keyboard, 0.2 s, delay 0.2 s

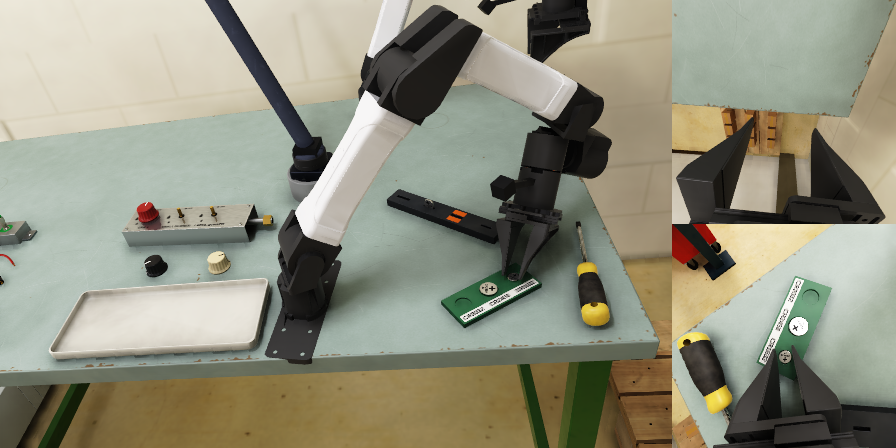R 157 574 588, -30 83 -48, -86 -2 51, 20. L 315 484 1092, 2 100 -2, 20 1 98, 75. Camera 598, -10 61 79, 99 17 0

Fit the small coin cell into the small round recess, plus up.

R> d2 r16 w1 z22
